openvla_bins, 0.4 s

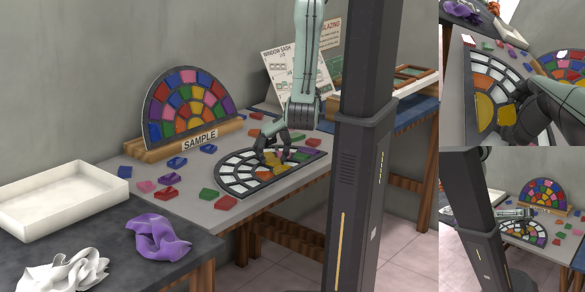R 193 42 2214, 1 93 36, -100 2 -4, 51, tips 19 20 148, 31 91 150, 7 89 150, -13 52 67. Base. Camera 927, 1 -92 -39

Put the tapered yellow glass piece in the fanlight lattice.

128 106 123 128 133 130 152 128 120 128 128 136 128 128 138 128 128 126 133 128 128 128
